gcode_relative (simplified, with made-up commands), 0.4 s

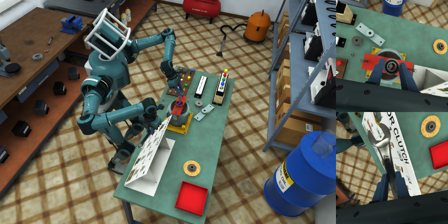R 430 -346 1101, 0 0 -100, 98 -20 0, 17. L 501 43 1063, 50 -1 -87, -4 -100 0, 34. Base. Camera 699 -1061 2150, -16 63 -76, 96 29 4

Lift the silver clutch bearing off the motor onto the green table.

T1 G91 G1 X0.0 Y0.0 Z0.0 A0.0 B0.0 C0.0 S0.0
T2 G91 G1 X-71.5 Y2.1 Z-1.6 A-0.2 B0.2 C-24.1 S0.0
